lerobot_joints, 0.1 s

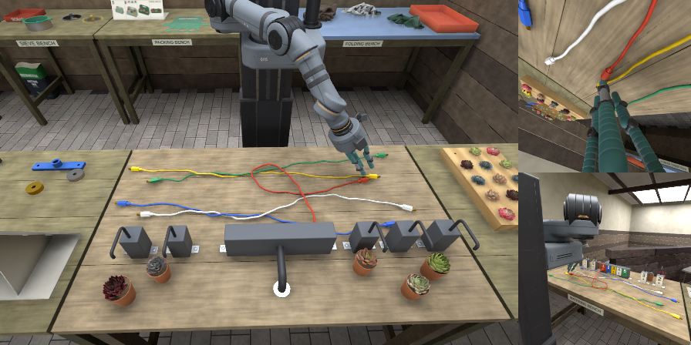R joints 90 -131 89 47 -117 -34 -171, 433 326 57, 5 57 -82, -7 -82 -57, 28. Torso joints 912. Base. Camera 1082 -66 719, -69 2 -72, 3 100 0
{"j1.pos": 90.2, "j2.pos": -131.4, "j3.pos": 88.7, "j4.pos": 46.8, "j5.pos": -116.6, "j6.pos": -33.6, "j7.pos": -170.6, "grip.pos": 22, "t1.pos": 912.3, "forward.pos": 0.0, "left.pos": 0.0, "turn_left.pos": 0.0}

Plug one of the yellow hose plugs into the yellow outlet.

{"j1.pos": 86.9, "j2.pos": -129.2, "j3.pos": 90.7, "j4.pos": 45.0, "j5.pos": -116.7, "j6.pos": -33.1, "j7.pos": -170.3, "grip.pos": 17, "t1.pos": 912.2, "forward.pos": 0.0, "left.pos": 0.0, "turn_left.pos": 0.0}
